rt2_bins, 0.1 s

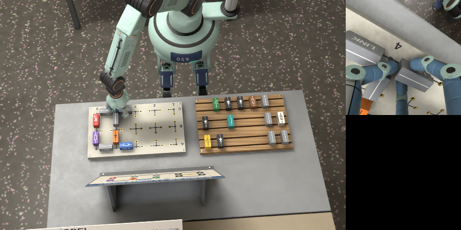R 325 -304 825, 0 2 -100, -2 100 2, 24, tips 0 -18 144, 20 8 145, -19 8 145. Base. Camera 1230 -128 2478, -46 2 -89, 7 100 -1

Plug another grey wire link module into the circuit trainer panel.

0 128 129 134 128 128 128 203 128 128 128 128 128 128 128 128 128 128 128 128
